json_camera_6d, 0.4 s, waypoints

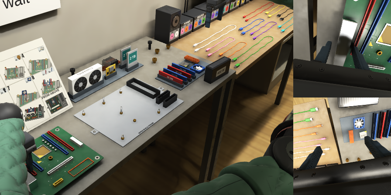R 317 -361 1567, -3 82 57, -60 44 -67, 110. L -382 228 1007, -3 82 57, 64 -42 64, 54. Camera 823, 3 -82 -57
{"right": {"position": [0.317, -0.361, 1.567], "rotation": [0.801, 0.362, -0.476, -0.597, 0.442, -0.669], "gripper": 0.110}, "left": {"position": [-0.382, 0.228, 1.007], "rotation": [-0.765, -0.386, 0.515, 0.643, -0.417, 0.642], "gripper": 0.054}}

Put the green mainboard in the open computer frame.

{"right": {"position": [0.317, -0.361, 1.567], "rotation": [0.801, 0.363, -0.475, -0.597, 0.442, -0.669], "gripper": 0.110}, "left": {"position": [-0.382, 0.228, 1.006], "rotation": [-0.765, -0.384, 0.517, 0.643, -0.416, 0.643], "gripper": 0.000}}
